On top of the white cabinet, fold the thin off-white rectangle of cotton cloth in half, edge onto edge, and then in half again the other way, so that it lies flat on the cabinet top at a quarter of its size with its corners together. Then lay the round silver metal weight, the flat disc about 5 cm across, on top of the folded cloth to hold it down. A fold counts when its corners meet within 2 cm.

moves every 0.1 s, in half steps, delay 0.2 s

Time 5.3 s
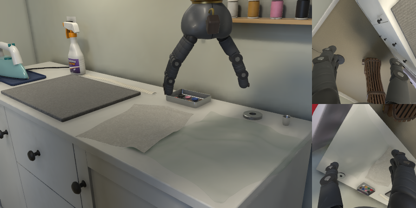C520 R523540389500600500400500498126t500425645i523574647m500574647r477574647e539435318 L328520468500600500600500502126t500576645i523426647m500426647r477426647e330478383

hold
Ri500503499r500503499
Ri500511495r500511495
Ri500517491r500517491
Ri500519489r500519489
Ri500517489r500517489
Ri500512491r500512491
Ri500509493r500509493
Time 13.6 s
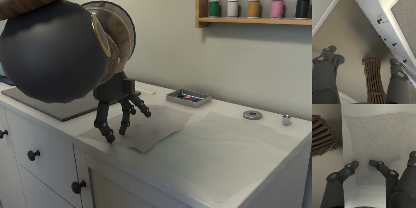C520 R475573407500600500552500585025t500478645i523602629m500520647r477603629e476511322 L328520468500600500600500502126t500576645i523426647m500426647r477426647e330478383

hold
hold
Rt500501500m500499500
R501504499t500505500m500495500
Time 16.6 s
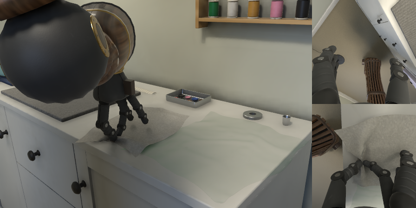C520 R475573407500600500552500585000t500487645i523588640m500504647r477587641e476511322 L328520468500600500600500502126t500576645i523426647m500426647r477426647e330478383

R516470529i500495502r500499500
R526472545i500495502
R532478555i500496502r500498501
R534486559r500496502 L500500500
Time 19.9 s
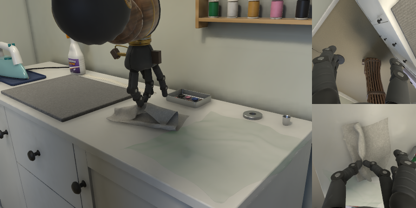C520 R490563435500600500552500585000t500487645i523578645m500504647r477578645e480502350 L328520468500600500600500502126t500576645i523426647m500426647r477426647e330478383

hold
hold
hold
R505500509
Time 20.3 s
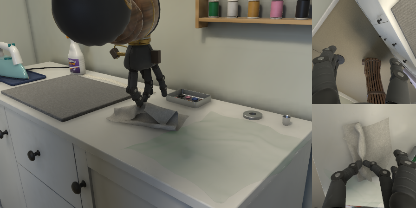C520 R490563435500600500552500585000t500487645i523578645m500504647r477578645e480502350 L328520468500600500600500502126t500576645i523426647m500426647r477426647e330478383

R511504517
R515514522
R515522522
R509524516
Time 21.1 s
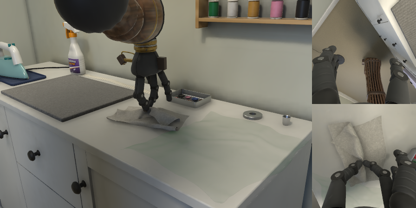C520 R494569441500600500552500585000t500487645i523578645m500504647r477578645e479498357 L328520468500600500600500502126t500576645i523426647m500426647r477426647e330478383

hold
Rm500490495
Rt500500499i500506497m500499498r500506497
Rt500488500i500514492m500516500r500514492
Rt500479500i500519489m500527500r500518490
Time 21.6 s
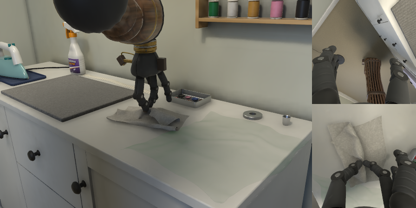C520 R493569441500600500552500585000t500487645i523578645m500505647r477579645e479498357 L328520468500600500600500502126t500576645i523426647m500426647r477426647e330478383

Rt500479501i500517489m500527501r500520486
Ri500513490m500518500r500513490
Rt500493500
Rr500503497
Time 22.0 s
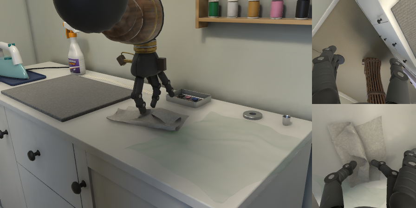C520 R493569441500600500552500585040t500470645i523597634m500528647r477597634e479498357 L328520468500600500600500502126t500576645i523426647m500426647r477426647e330478383

hold
hold
hold
hold
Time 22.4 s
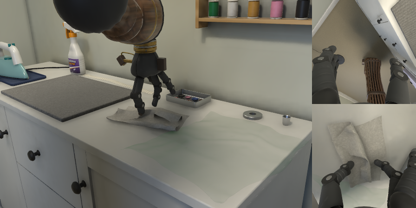C520 R493569441500600500552500585049t500466645i523602629m500533647r477602629e479498357 L328520468500600500600500502126t500576645i523426647m500426647r477426647e330478383

hold
hold
hold
R504498496509500495500
R507496490520502489500
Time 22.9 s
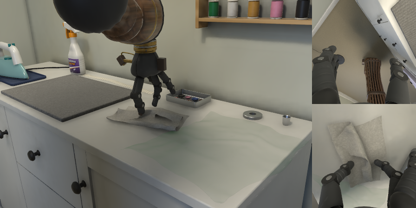C520 R493569441500600500552500585049t500466645i523602629m500533647r477602629e479498357 L328520468500600500600500502126t500576645i523426647m500426647r477426647e330478383

R512496483527502485500
R513494482533502480500
R513494482535502478500
R512496483532502481500
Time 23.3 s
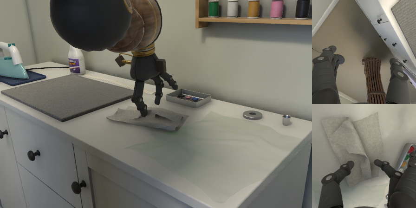C520 R496568439510598516552482583049t500466645i523602629m500533647r477602629e480503347 L328520468500600500600500502126t500576645i523426647m500426647r477426647e330478383

R513502493523502486500
R516508502512500492500
R515508510504500496500
R512506516
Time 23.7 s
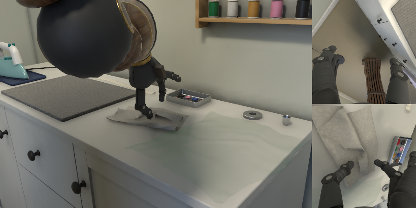C520 R499568437522591535550459576049t500466645i523602629m500533647r477602629e481508331 L328520468500600500600500502126t500576645i523426647m500426647r477426647e330478383

R511502517
R509500516
R511498517
R511498517
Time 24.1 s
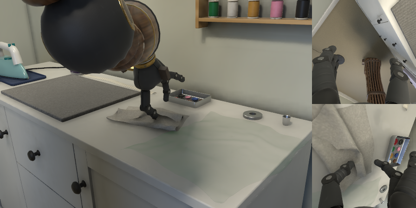C520 R502569440523591536549458576049t500466645i523602629m500533647r477602629e482507335 L328520468500600500600500502126t500576645i523426647m500426647r477426647e330478383

R511496520
R512494524
R511494526
R509494524
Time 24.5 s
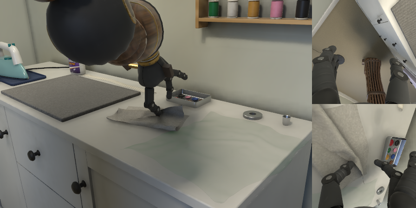C520 R505568445523591536549458576049t500466645i523602629m500533647r477602629e482505340 L328520468500600500600500502126t500576645i523426647m500426647r477426647e330478383

R508494523
R506494521
R504496513
hold
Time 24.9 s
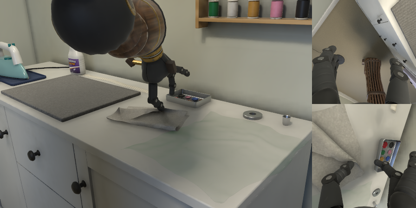C520 R506568450523591536549458576049t500466645i523602629m500533647r477602629e481504344 L328520468500600500600500502126t500576645i523426647m500426647r477426647e330478383

R500498500
hold
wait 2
R499500499500488500500
R497500497500476500500
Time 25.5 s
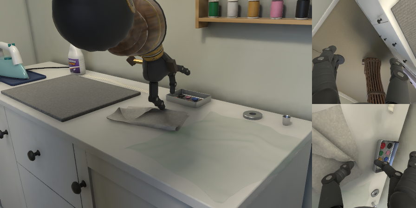C520 R507567451523591536549458576049t500466645i523602629m500533647r477602629e481503346 L328520468500600500600500502126t500576645i523426647m500426647r477426647e330478383

R496498496501466501500
R493498496501458501500
R493500496500456500500
R493500496500456500500
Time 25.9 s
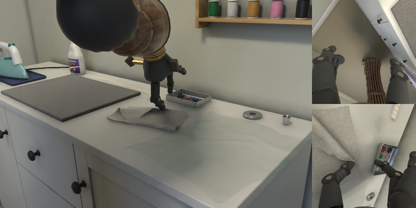C520 R506567451515590540533457584049t500466645i523602629m500533647r477602629e485503343 L328520468500600500600500502126t500576645i523426647m500426647r477426647e330478383

R494500497500454500500
R493500496499454501500
R493498496499454501500
R493498496500454500500
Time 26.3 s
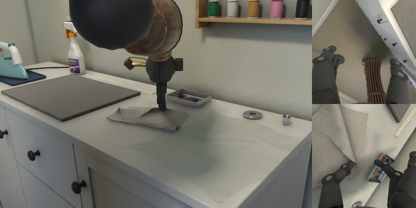C520 R504567450501590543502457590049t500466645i523602629m500533647r477602629e489501342 L328520468500600500600500502126t500576645i523426647m500426647r477426647e330478383

R492500494500456500500
R492500494500456500500
R489500494500454500500
R487502493500454500500
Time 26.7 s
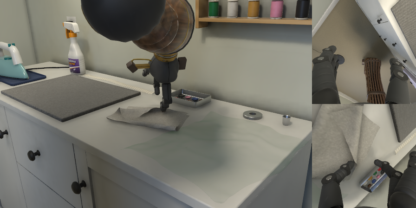C520 R502568449488591540475458587049t500466645i523602629m500533647r477602629e491500343 L328520468500600500600500502126t500576645i523426647m500426647r477426647e330478383

R487502493500454500500
R489500494500454500500
R489500494499456501500
R486500494499456501500
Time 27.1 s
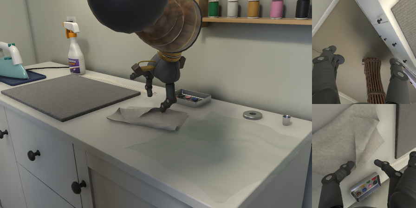C520 R499568447473591533443458570049t500466645i523602629m500533647r477602629e492497348 L328520468500600500600500502126t500576645i523426647m500426647r477426647e330478383

R486502494500456500500
R487502495500458500500
R486500497500470500500
R482500498500482500500
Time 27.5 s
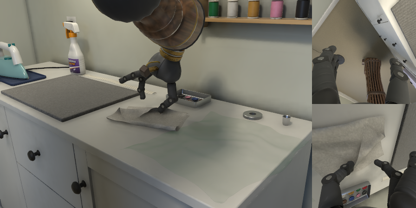C520 R496569446464591522423458547049t500466645i523602629m500533647r477602629e490494355 L328520468500600500600500502126t500576645i523426647m500426647r477426647e330478383

R476500501
R470498503
R469500502
R470500503
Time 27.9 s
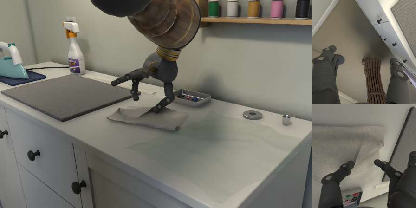C520 R491569446461590517418457538049t500466645i523602629m500533647r477602629e488494357 L328520468500600500600500502126t500576645i523426647m500426647r477426647e330478383

R470498501
R469498499
R470498498
R470496501
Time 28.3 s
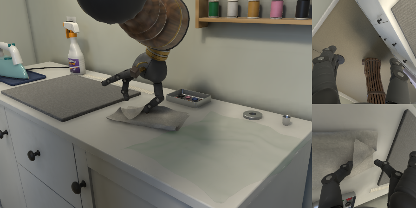C520 R485569446461591517418458538049t500466645i523602629m500533647r477602629e486496356 L328520468500600500600500502126t500576645i523426647m500426647r477426647e330478383

R473496506500504500500
R477492514500508500500
R487490521500514500500
R492488527500516500500
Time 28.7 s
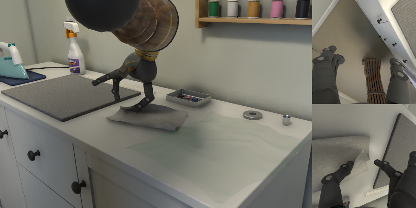C520 R479568447462591518418458539049t500466645i523602629m500533647r477602629e483498355 L328520468500600500600500502126t500576645i523426647m500426647r477426647e330478383

R499492531500510500500
R502494534500504500500
R505496537500502500500
R506498538
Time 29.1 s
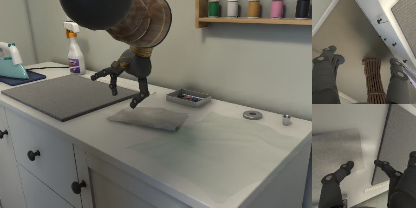C520 R477566454463591521422458547049t500466645i523602629m500533647r477602629e480496360 L328520468500600500600500502126t500576645i523426647m500426647r477426647e330478383

R506498536
R503496530
R502496517
hold
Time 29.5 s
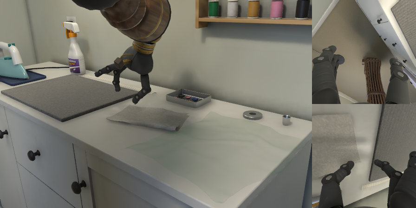C520 R478566462463591521423458547049t500466645i523602629m500533647r477602629e478488371 L328520468500600500600500502126t500576645i523426647m500426647r477426647e330478383

hold
hold
hold
R500488492499500496500
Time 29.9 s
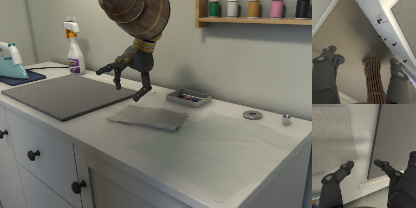C520 R478565463463591521423458547049t500466645i523602629m500533647r477602629e478488372 L328520468500600500600500502126t500576645i523426647m500426647r477426647e330478383

R498478477497500491500
R496484452491498484500
R493496429485496476500
R491500423485496473500
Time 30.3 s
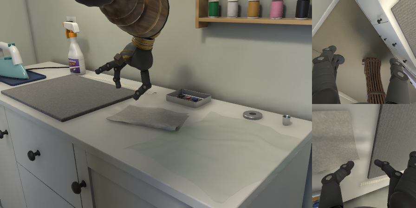C520 R478563460468593520421463548049t500466645i523602629m500533647r477602629e478494364 L328521468500600500600500502126t500576645i523426647m500426647r477426647e330478383

R491502423484496471500
R491502423484496471500
R492506428485498473500
R494520450488498481500
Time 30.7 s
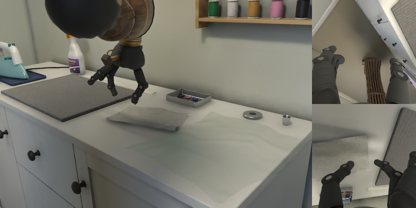C520 R477563445485599509414483549049t500466645i523602629m500533647r477602629e476501354 L328520468500600500600500502126t500576645i523426647m500426647r477426647e330478383

R496534473493498490500
R500538489
R500536497
R500526503
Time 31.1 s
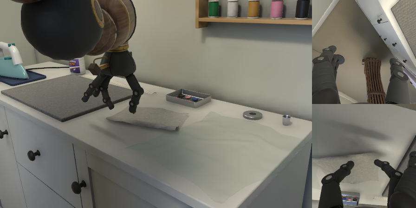C520 R476568433500600501412500548049t500466645i523602629m500533647r477602629e470506347 L328520468500600500600500502126t500576645i523426647m500426647r477426647e330478383

R500520500
hold
R500502497
R501484499
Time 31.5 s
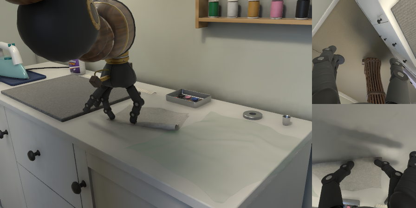C520 R476573433500600501412500548049t500466645i523602629m500533646r477602629e469506348 L328520468500600500600500502126t500576645i523426647m500426647r477426647e330478383

R506466497
R527464485
R553472472
R569486465
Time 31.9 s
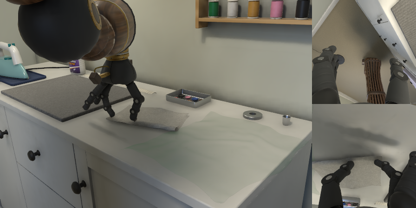C520 R477569432500600501412500548050t500466645i523602629m500533647r477602629e473506346 L328520468500600500600500502126t500576645i523426647m500426647r477426647e330478383

R573496461
R567504464 L501498499
R554512473
R530522485
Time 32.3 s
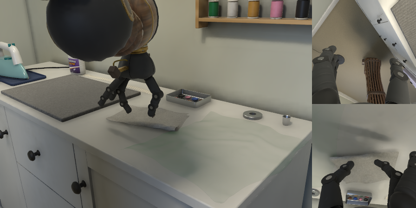C520 R492567424500600501412500548050t500466645i523602629m500533647r477602629e486504338 L328520468500600500600500502126t500576645i523426647m500426647r477426647e330478383

R510530493
R501530499
R500522500
R499510499
